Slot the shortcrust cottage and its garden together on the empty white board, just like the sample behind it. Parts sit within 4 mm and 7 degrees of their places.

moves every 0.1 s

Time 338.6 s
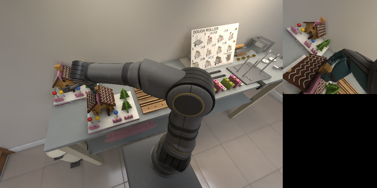C552 R440601342500600500466500594038t512514605i518564605m504565605e524543289 E482552

R504466500i500502500e508500500
R512461499e516501503
R525464497
R540473495
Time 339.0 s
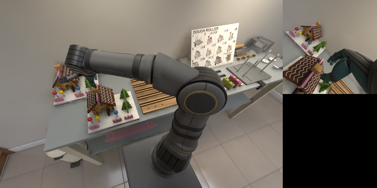C552 R446588341500600500466500594039t512513605i518566605m504565605e529544290 E482552

R552482493
R559488491
R561491491
R560492491
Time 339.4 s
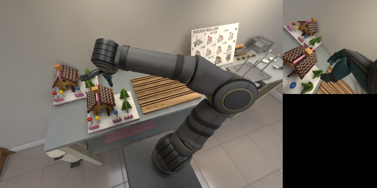C552 R466583338499600501466499594040t512513605i518566605m504565605e550550295 E482552

R557494492
R547496493
R534498495
R520499497
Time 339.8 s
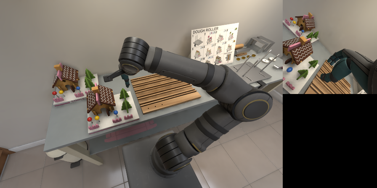C552 R482581335499600501467499594040t512513605i518566605m504565605e566559294 E482552

hold
hold
hold
hold
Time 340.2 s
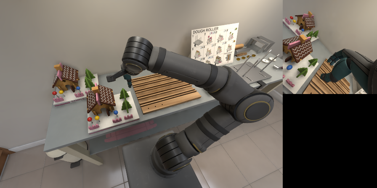C552 R483581335500600500467500594040t512513605i518566605m504565605e567560294 E482552

hold
hold
hold
hold
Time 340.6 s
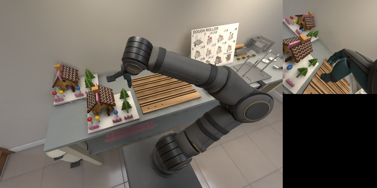C552 R483581335500600500466500594040t512513605i518566605m504565605e567560294 E482552

hold
hold
hold
hold
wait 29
done
